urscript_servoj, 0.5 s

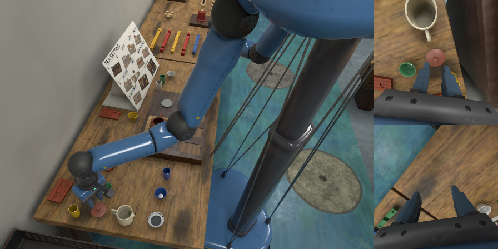R joints 11 13 81 0 -94 -12, 508 -301 117, 0 0 -100, 0 100 0, 64. L joints 70 13 76 0 -89 -64, 231 621 90, 0 -1 -100, -10 99 -1, 28. Torso joints 817. Base. Camera -265 762 985, 44 -52 -73, -71 -70 8
servoj([0.1981, 0.2289, 1.4098, 0.0033, -1.6429, -0.2022]) # right
rq_move(81) # right
servoj([1.2168, 0.2217, 1.3342, 0.0038, -1.5600, -1.1168]) # left
rq_move(179) # left
set_torso([0.817])
set_base([0.000, 0.000, 0.0000])

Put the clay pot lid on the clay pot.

servoj([1.2148, 0.2302, 1.2586, 0.0023, -1.4913, -1.1148]) # left
set_base([0.000, 0.000, -0.0001])
